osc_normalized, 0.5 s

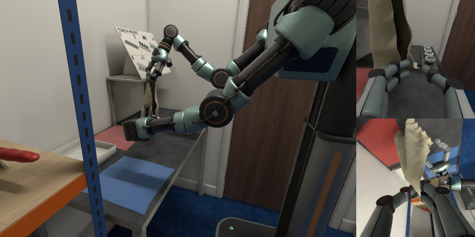R 616 -63 1081, 27 47 -84, -89 45 -3, 0, tips 0 -5 144, 12 1 146, -12 0 146. L 566 -30 896, 0 -98 -17, -100 0 0, 22, tips 0 20 145, 12 -19 146, -12 -19 146. Base. Camera 237 770 1216, 26 -90 -34, -96 -28 3

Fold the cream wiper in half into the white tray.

[0.000, 0.000, 0.000, 0.000, 0.000, 0.000, 1.00, 0.000, 0.000, 0.000, 0.000, 0.000, 0.000, 0.000, 0.000, 0.000, -0.025, -0.047, 0.044, 0.000, 0.000, 0.000, 0.65, 0.000, 0.000, 0.000, 0.000, 0.000, 0.000, 0.000, 0.000, 0.000, 0.000, 0.000, 0.000]
